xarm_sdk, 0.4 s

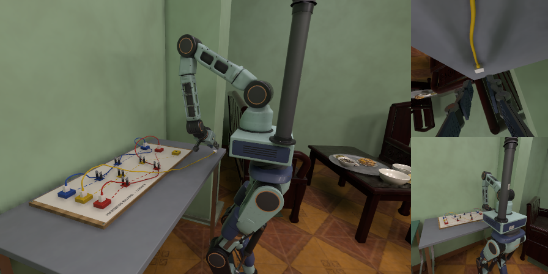R 276 -231 53, -11 -81 -58, 99 -13 -1, 28. Base. Camera -54 883 456, 31 -90 -29, -94 -34 4
arm.set_servo_cartesian([276.1, -230.7, 52.8, -179.0, 54.7, 83.3])
arm.set_gripper_position(172)
base.move(0.0, 0.0, 0.0)

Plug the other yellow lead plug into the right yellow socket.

arm.set_servo_cartesian([280.5, -241.7, 28.5, -179.2, 54.3, 79.7])
